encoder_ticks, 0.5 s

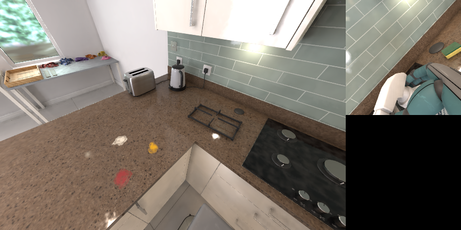R joints 47 42 -33 66 99 82 -5, 467 -403 262, 71 69 -14, 65 -72 -24, 47, tips 12 8 104, 17 64 105, 4 71 105. Torso joints 552. Base. Head 43 43. Camera 1 213 620, 54 50 -68, 68 -73 0
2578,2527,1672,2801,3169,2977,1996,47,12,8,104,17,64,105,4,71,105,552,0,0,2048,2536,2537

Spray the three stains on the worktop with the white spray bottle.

2578,2527,1671,2800,3168,2977,1996,32,14,18,103,18,58,105,4,66,105,552,6,21,2042,2534,2537
